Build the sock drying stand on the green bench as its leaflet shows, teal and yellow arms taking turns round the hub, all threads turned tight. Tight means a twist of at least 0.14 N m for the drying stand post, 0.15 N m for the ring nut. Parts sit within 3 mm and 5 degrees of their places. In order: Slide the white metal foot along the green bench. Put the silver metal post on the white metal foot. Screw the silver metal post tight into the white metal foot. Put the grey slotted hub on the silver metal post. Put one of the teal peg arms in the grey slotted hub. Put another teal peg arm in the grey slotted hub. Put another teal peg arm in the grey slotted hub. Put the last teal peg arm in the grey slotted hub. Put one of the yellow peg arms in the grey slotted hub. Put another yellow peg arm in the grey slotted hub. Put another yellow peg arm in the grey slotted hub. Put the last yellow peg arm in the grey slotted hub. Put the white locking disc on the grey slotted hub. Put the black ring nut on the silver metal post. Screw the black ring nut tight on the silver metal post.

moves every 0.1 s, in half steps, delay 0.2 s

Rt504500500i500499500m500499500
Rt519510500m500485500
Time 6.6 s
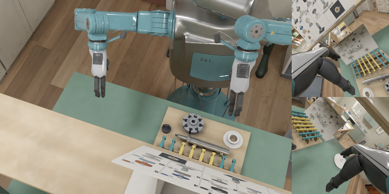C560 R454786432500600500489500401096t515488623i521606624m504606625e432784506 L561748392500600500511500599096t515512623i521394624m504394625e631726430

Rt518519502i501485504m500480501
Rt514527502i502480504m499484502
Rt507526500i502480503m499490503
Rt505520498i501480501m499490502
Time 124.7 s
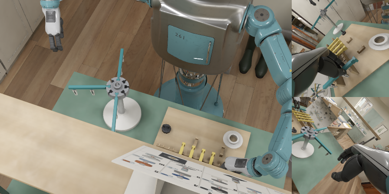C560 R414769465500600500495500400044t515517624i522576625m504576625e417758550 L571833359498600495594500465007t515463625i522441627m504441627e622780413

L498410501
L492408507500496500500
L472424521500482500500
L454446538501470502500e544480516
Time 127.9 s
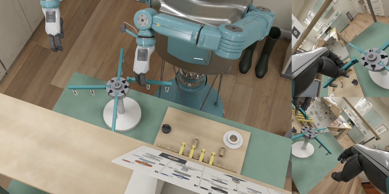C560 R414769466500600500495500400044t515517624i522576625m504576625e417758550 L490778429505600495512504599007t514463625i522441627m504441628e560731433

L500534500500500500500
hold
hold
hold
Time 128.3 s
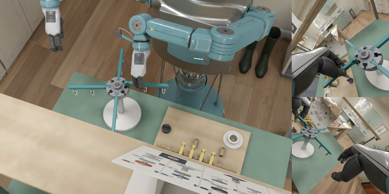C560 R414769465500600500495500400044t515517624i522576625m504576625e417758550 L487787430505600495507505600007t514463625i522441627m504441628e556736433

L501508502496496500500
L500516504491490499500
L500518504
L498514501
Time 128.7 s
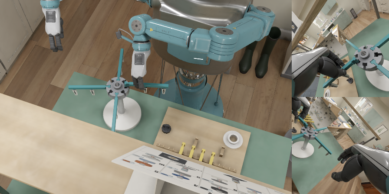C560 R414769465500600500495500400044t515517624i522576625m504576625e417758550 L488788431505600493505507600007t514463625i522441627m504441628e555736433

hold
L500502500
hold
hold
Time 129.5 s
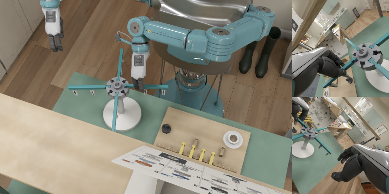C560 R414769465500600500495500400044t515517624i522576625m504576625e417758550 L487793431506599491503509600007t514463625i522441627m504441628e553738434

L501512502
hold
hold
hold
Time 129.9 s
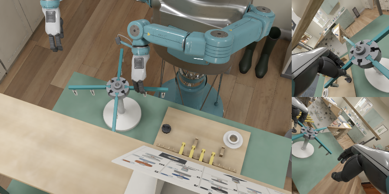C560 R414769465500600500495500400044t515517624i522576625m504576625e417758550 L487795431506599491503509600007t514463625i522441627m504441628e552739434

L499500492500508500500t499498499i500503499m500503498
L498500484500520500500t500501500i500501500m500501500e518510479
L498500477500528500500i500499500m500499500e527516469
L497502475500534500500t500501500i500498500m500498500
L495502476500536500500i500497500m500497500e533514469
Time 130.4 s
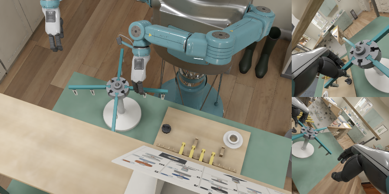C560 R414769466500600500495500400044t515517624i522576625m504576625e417758550 L487795430506599490510509599009t514465626i522441627m504441627e554740432

L494500477500534500500t500502500i500496500m500497500e533520469
L491498476500534500500t500506499i499493499m500494499e528522473
L491500476500534500500t501505499i499496498m500497498e531514476
L489500476500534500500t501503499i499499498m500499498e531506480
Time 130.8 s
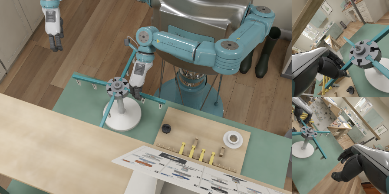C560 R414769465500600500495500400044t515517624i522576625m504576625e417758550 L486795424503599489534509594013t514466626i522438627m504438628e561744425

L488500479500536500500m500501499
L486500480500536500500t500499500m500502500
L484500480501534502500i500501500m500501500
L485500482501530502500
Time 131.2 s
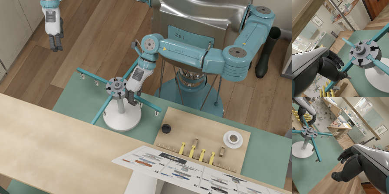C560 R414769465500600500495500400044t515517624i522576625m504576625e417758550 L484795420501599489557509582021t515471625i521435625m504435626e567746421

L489500487500524500500
L493500492500514500500
hold
hold
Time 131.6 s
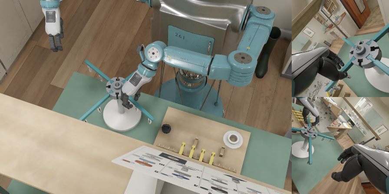C560 R414769465500600500495500400044t515517624i522576625m504576625e417758550 L480795416498599489574509567019t515470625i521436625m504436626e571749418

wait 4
L501502502
hold
hold
hold
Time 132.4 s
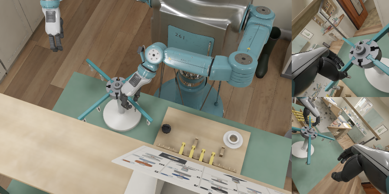C560 R414769465500600500495500400044t515517624i522576625m504576625e417758550 L480796416498599489575509565019t515470625i521436625m504436626e571749418

L506470498500502500500
L515446494500508500500
L535456474502518499500
L557482453501530497500e578502473
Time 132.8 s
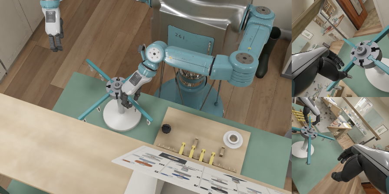C560 R414769465500600500495500400044t515517624i522576625m504576625e417758550 L481792415498599489576509564019t515470625i521436625m504436626e571748418

L569496438501536497500
L569500438501536497500
L568506441503536497500
L565510444500536496500
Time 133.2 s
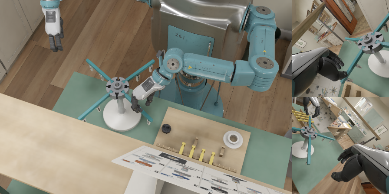C560 R414769465500600500495500400044t515517624i522576625m504576625e417758550 L493788405497599490588508546019t515470625i521436625m504436626e586748413

L561520446500536496500
L556530450500538496500
L551544453501538497500
L547554459501536497500
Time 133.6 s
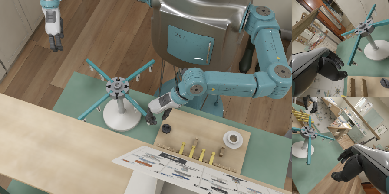C560 R414769465500600500495500400044t515517624i522576625m504576625e417758550 L508792392497600492598504517019t515470625i521436625m504436626e603758410

L542564463500536496500e516540498
L538572465500536496500e506540500
L537578467500538496500e500542500
L536580470500536496500
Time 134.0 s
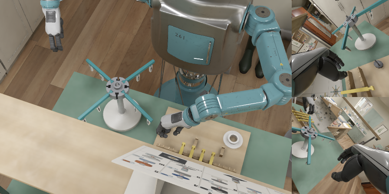C560 R414769465500600500495500400044t515517624i522576625m504576625e417758550 L516803385497600493600503494019t515470625i521436625m504436626e607765409

L530580472500532496500
L523574476501526497500
L515566484499516498500
L508554493499508498500
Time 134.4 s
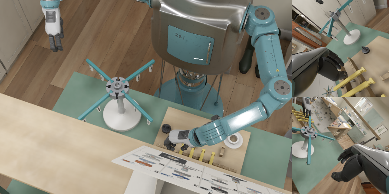C560 R414769465500600500495500400044t515517624i522576625m504576625e417758550 L523820379498600495595500470019t515470625i521436625m504436626e605774409

L503530497
L499510498
hold
hold
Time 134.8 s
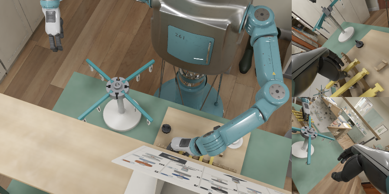C560 R414769465500600500495500400044t515517624i522576625m504576625e417758550 L525829377499600495593500464019t515470625i521436625m504436626e603780410

L500508500
L500516500499500503500
L500520500
L500516500
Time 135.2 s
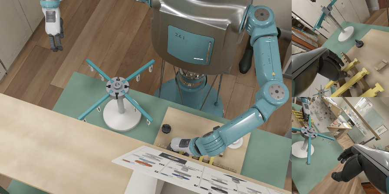C560 R414769465500600500495500400044t515517624i522576625m504576625e417758550 L524830377498600495593500465019t515470625i521436625m504436626e603780410

L500510500
hold
L500500500
hold
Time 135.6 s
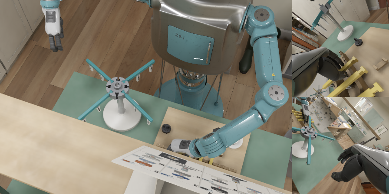C560 R414769465500600500495500400044t515517624i522576625m504576625e417758550 L524833377497600495593501464019t515470625i521436625m504436626e603782410

Lt501493500i500505500m500506500
Lt501492500m500505501
Lt501492500m500505501
Lt500495500i500505500m500506499
Lt500491498m501507498
Lt500488497i501505500m501507498
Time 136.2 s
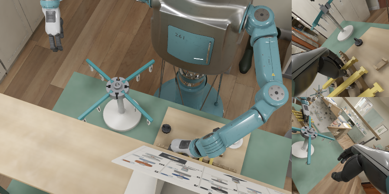C560 R414769465500600500495500400044t515517624i522576625m504576625e417758550 L524833377497600495593501464009t516465625i521440626m504440627e603782410

hold
Lt499487496i500505499
Lt498488496i499506498
Lt497488496m500507497
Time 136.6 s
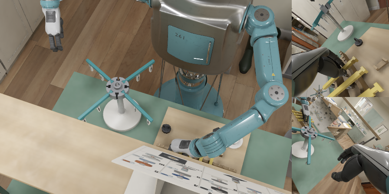C560 R414769465500600500495500400044t515517624i522576625m504576625e417758550 L524833377497600495593501464007t516464626i522441627m504442627e603782410

hold
L500502500
hold
L500496500
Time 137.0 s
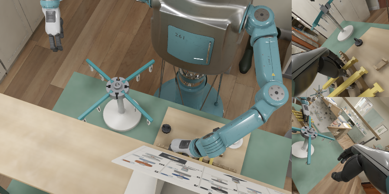C560 R414769465500600500495500400044t515517624i522576625m504576625e417758550 L524833377497600495593501464007t515464625i522442626m504442627e603782410

L500470500
L498438501e502464495
L495416504
L486410507500498500500
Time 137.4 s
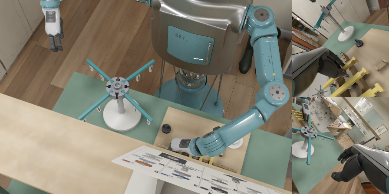C560 R414769465500600500495500400044t515517624i522576625m504576625e417758550 L524829377497600495593501464007t514464625i522442626m504442627e603781410

L468416516500494500500
L448422528500490500500
L438426535500490500500
L437426536501490502500e464454501
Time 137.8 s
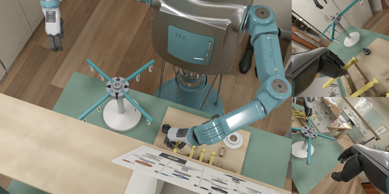C560 R414769465500600500495500400044t515517624i522576625m504576625e417758550 L519811380498600494594501467007t514464625i522442626m504442627e602772409

L437428536501488502500
L437428536501488502500
L435428537501488502500
L435430537499488503500
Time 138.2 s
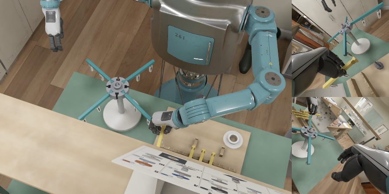C560 R414769465500600500495500400044t515517624i522576625m504576625e417758550 L506795387498600495597501475007t514464625i522442626m504442627e594763409

L431436538499488503500
L425446540501488502500e439458525
L419462545501488502500e429464528
L415474548499488503500e431472532
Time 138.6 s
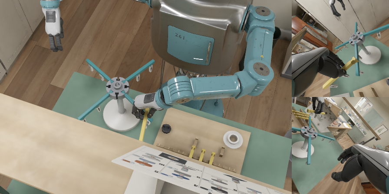C560 R414769465500600500495500400044t515517624i522576625m504576625e417758550 L491781396497600495599502484007t514464625i522442626m504442627e583754412

L412488550499490503500e428480537
Re500498500 L415498546499490503500e430478543
L435524537501492502500e452494531
L459542522499494503500
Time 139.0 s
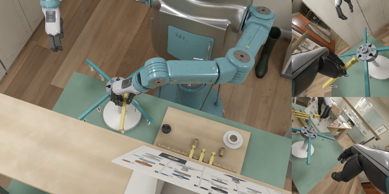C560 R414769465500600500495500400044t515517624i522576625m504576625e417758550 L473776406496600495600503492007t514464625i522442626m504442627e567747420

L482554509
L495550504
L501532502
hold
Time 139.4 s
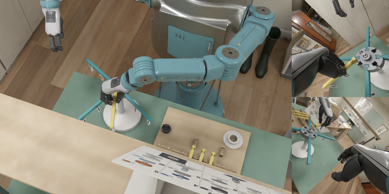C560 R414769465500600500495500400044t515517624i522576625m504576625e417758550 L465786411496600494600504496007t514464625i522442626m504442627e561750423

hold
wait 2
L501506497501498502500
L501514497501496502500
L502516499
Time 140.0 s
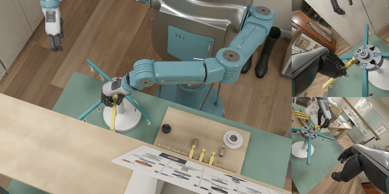C560 R414769465500600500495500400044t515517624i522576625m504576625e417758550 L465788411495600494600504496007t514464625i522442626m504442627e561751422

L501514502
hold
hold
hold
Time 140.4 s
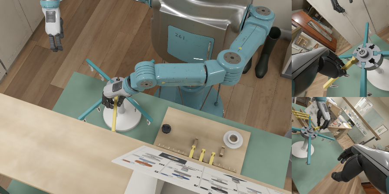C560 R414769465500600500495500400044t515517624i522576625m504576625e417758550 L466790410495600494600505497007t514464625i522442626m504442627e562752421

hold
hold
L499498498
hold
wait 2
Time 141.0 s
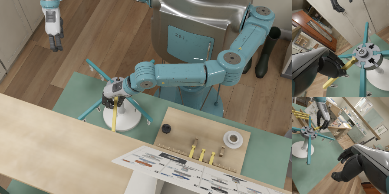C560 R414769465500600500495500400044t515517624i522576625m504576625e417758550 L466791410495600494600505497007t514464625i522442626m504442627e562752421

L500510500498500501500
L500520500
L500524500498500501500
L502522499
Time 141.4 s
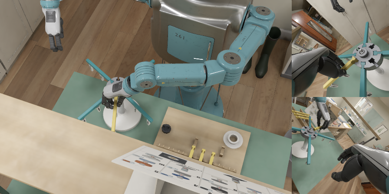C560 R414769465500600500495500400044t515517624i522576625m504576625e417758550 L466791410495600494600505497007t514464625i522442626m504442627e562752421

L502514499
L500506500
hold
hold
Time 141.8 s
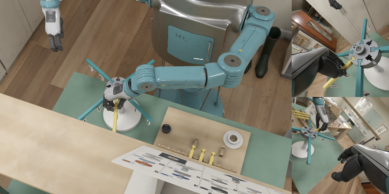C560 R414769465500600500495500400044t515517624i522576625m504576625e417758550 L466795411494600493600506497007t514464625i522442626m504442627e563754420

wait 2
Lt499498499i500503499m500504498
Lt500501500i500501500m500501500
Li500499500m500499500
Lt500501500i500498500m500498500
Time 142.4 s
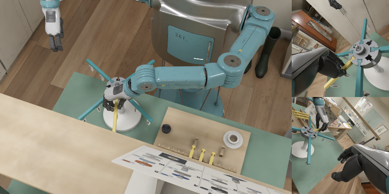C560 R414769465500600500495500400044t515517624i522576625m504576625e417758550 L466795411494600493600506497008t514465625i522442626m504442627e563755420

Li500497500m500497500
L502496499t500502500i500496500m500497500
L508472499t500506499i500493499m500494499
L519450495500502500500t500505499i499496499m500496498e516470498
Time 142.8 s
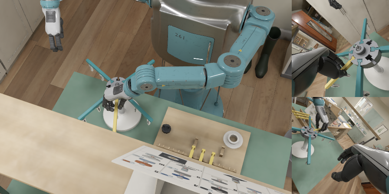C560 R414769465500600500495500400044t515517624i522576625m504576625e417758550 L466796410494600493600505497012t515467626i522440626m504440627e563755420

L549458478499506498500t500503499i499498499m500498498e541476485
L577480459499510498500t500500499e568494471
L592496449501510497500i500501500
L596500448501510497500
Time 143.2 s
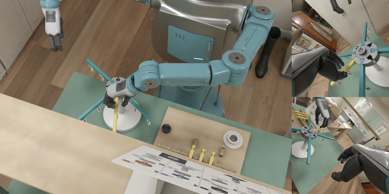C560 R414769466500600500495500400044t515517624i522576625m504576625e417758550 L471788408495600492600505495021t514471625i521435625m504435626e568750419

L596502449501512497500
L595502450501512497500e572514482
L592512449501512497500e570518487
L590524450501512497500e562522490
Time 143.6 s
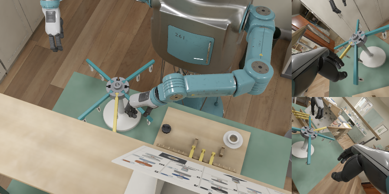C560 R414769465500600500495500400044t515517624i522576625m504576625e417758550 L491788397495600493599504487020t515471624i521436625m504436625e585753412

L587540453502512495500e555530493
L580554458500512496500e549534495
L571570461501512497500e544540497
L563576464501512497500
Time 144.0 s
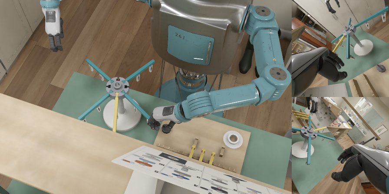C560 R414769465500600500495500400044t515517624i522576625m504576625e417758550 L510792387496600494598503479020t515471624i521436625m504436625e599758410

L562582466501512497500m500501500
L558582468501510497500
L549582471501508497500
L540578477499508498500
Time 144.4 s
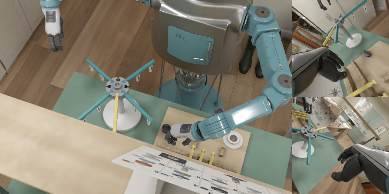C560 R414769465500600500495500400044t515517624i522576625m504576625e417758550 L525808379497600495595501470020t515470624i521436625m504436625e607767409

L525568487
L510554492499502498500e499518503
L501530497
hold
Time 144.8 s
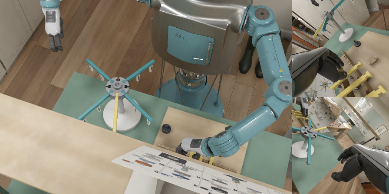C560 R414769465500600500495500400044t515517624i522576625m504576625e417758550 L533825374498600495594501465019t515470624i521436625m504436625e610776410

hold
L500500500
L500502500
L500510500
L500518500
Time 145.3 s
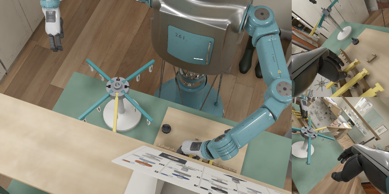C560 R414769465500600500495500400044t515517624i522576625m504576625e417758550 L534829373498600495593500464019t515470624i521436625m504436625e609777410

L500520500
L500518500
L500510500499500503500
hold
